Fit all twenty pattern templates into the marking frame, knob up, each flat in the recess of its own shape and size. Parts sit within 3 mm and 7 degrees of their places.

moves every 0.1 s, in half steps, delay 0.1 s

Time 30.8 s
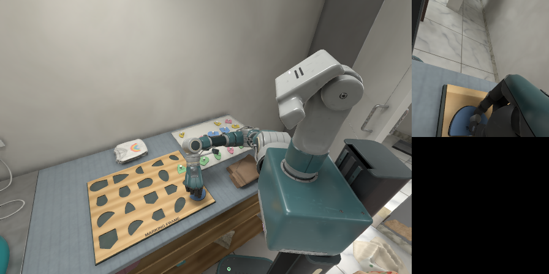C537 R496675377499600496511496401002t515533624i516557626m506545564r490542558l478541552e562640438

R500500498
hold
Rt500506499i501493498
Rt500502499i500498499
Rt500499500i500501500
Rt500499500i500501500
Rt500498500i500502500
Rt500498500i499503500
Rt500494500i499507500m500500502r500500501l500500501
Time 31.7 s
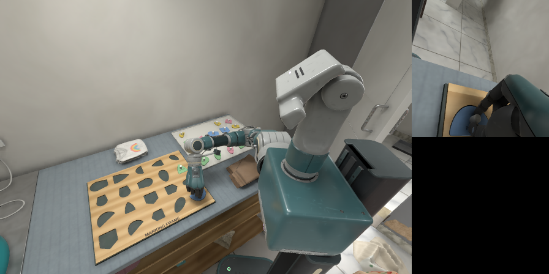C537 R496675377498600496510496401006t515531625i516559626m506545564r490542558l478541552e562640438

Rt500495500i499506500m500499505r500500503l500500503
Ri500504499m500500504r500499504
Ri500501499m500499506r500500504l501498505
R502496498t500497500i500501500m500499505r500501503
R502474498502502500500t500495500i500505500r500500502
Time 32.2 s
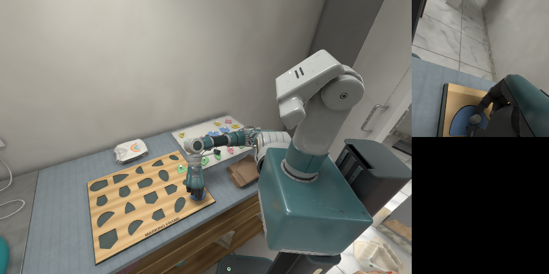C537 R496675377498600496510496401013t515526625i515564625m507544571r490541562l479540557e562640438

R502450504504504500500t500496500i500504500m500500502r500500502l500500502
R512444537504512498500t500499500e526462520
R525454574502522498500t500502500r500499501e568460514
R535470599502526498500r500499501e590482498
R538480609504526498500
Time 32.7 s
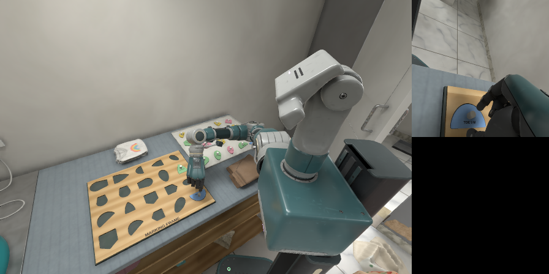C537 R500664390499600498497498400017t515524625i515569626m507543574r490541565l478539560e573633440

R539486611504526498500r500499501
R539486611504526498500
R539494613504526498500e555516471
R539502613502526498500e553492483
R539510613502526498500e547486488
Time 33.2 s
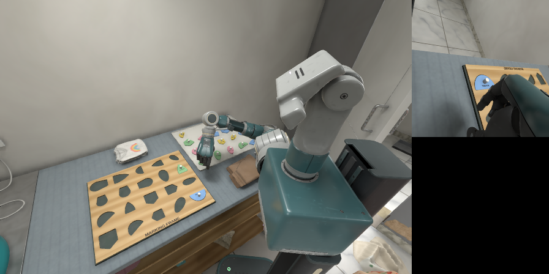C537 R508662416500600500477500403016t515524625i515569626m507543574r490540566l478539560e589636433

R539514613502526500500e533494487
R539516611502526500500
R536516603502526498500
R528520582502520498500
R519524556502514500500
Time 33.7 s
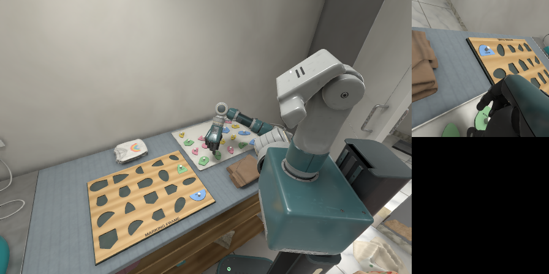C537 R518665444500600500455500411016t515524625i515569626m507543574r490540566l478539560e594636431

R511518527502508500500
hold
hold
hold
R500500498
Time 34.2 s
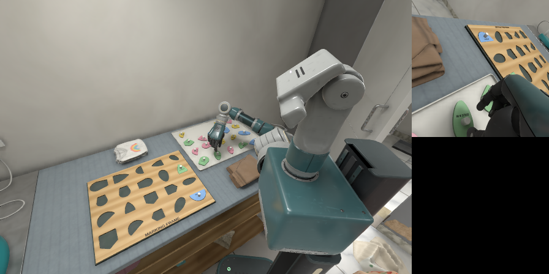C537 R519668450500600501451501413016t515524625i515569626m507543574r490540566l478539560e595636430

R500502498t500503500i500497500
R500508496t500504499i500496499
R499516494t501508498i501492498m500500497r500500497l501500498
R499522494t500501500i500499500m500500501r500501500l501500500
R500526496498500500500t500503500i500497500m499500500r500500499l500500499
